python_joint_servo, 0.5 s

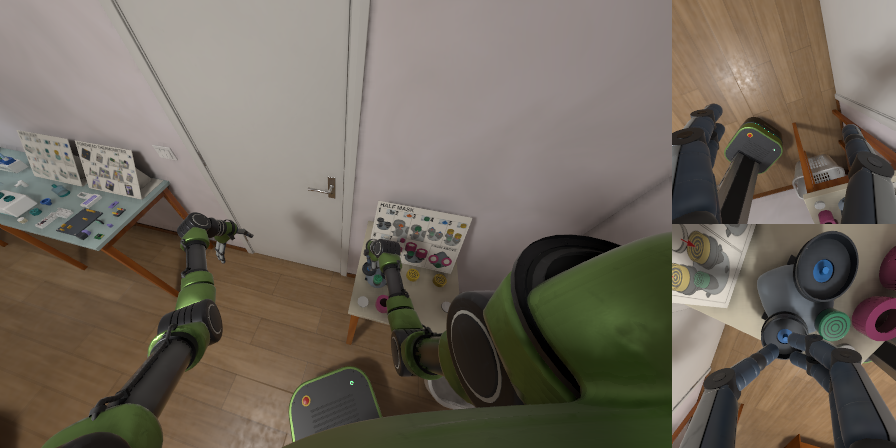R joints 16 3 82 17 -48 155, 528 -326 908, -1 2 -100, -100 -3 1, 10, tips 0 -14 146, 12 13 147, -12 13 146. L joints 6 35 56 38 -71 110, 717 222 1031, 5 0 -100, 55 -84 3, 126, tips 0 75 145, 12 -74 147, -12 -74 147. Torso joints 833. Base. Camera 107 -23 1832, 59 -19 -79, -30 -95 0
right.servo_j([0.287, 0.047, 1.430, 0.291, -0.835, 2.704])
right.gripper.move(0.010)
right.move_thumb(0.000, -0.014, 0.146)
right.move_index(0.012, 0.013, 0.147)
right.move_middle(-0.012, 0.013, 0.146)
left.servo_j([0.103, 0.607, 0.970, 0.656, -1.239, 1.920])
left.gripper.move(0.126)
left.move_thumb(0.000, 0.075, 0.145)
left.move_index(0.012, -0.074, 0.147)
left.move_middle(-0.012, -0.074, 0.147)
torso.move(0.833)
base.move(0.000, 0.000, 0.000)

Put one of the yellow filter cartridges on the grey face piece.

right.servo_j([0.297, 0.048, 1.450, 0.293, -0.859, 2.699])
